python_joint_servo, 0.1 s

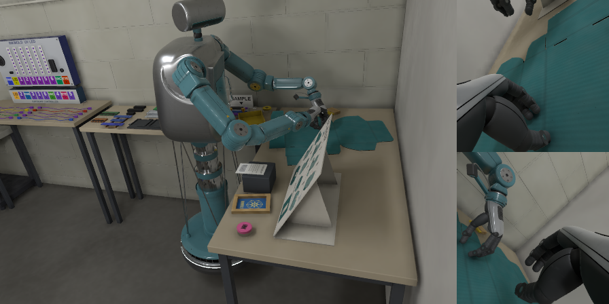R joints 46 30 -61 87 65 -11 -21, 566 -22 119, 44 45 -78, 46 64 62, 30, tips 15 24 125, 21 69 126, 4 70 125. L joints 44 17 -28 60 56 -65 -49, 575 166 18, 0 0 -100, -55 84 0, 30, tips 15 -24 125, 21 -70 125, 4 -70 125. Torso joints 345. Base. Camera 462 -1526 811, -19 86 -47, 98 16 -12
right.servo_j([0.794, 0.532, -1.065, 1.517, 1.141, -0.198, -0.375])
right.gripper.move(0.030)
right.move_thumb(0.015, 0.024, 0.125)
right.move_index(0.021, 0.069, 0.126)
right.move_middle(0.004, 0.070, 0.125)
left.servo_j([0.771, 0.295, -0.484, 1.055, 0.979, -1.132, -0.848])
left.gripper.move(0.030)
left.move_thumb(0.015, -0.024, 0.125)
left.move_index(0.021, -0.070, 0.125)
left.move_middle(0.004, -0.070, 0.125)
torso.move(0.345)
base.move(0.000, 0.000, 0.000)

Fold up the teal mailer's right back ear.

right.servo_j([0.721, 0.457, -0.927, 1.424, 0.853, -0.274, -0.158])
right.move_middle(0.004, 0.069, 0.125)
left.servo_j([0.763, 0.291, -0.481, 1.036, 0.986, -1.114, -0.868])
left.gripper.move(0.029)
left.move_thumb(0.012, -0.027, 0.124)
left.move_index(0.021, -0.072, 0.126)
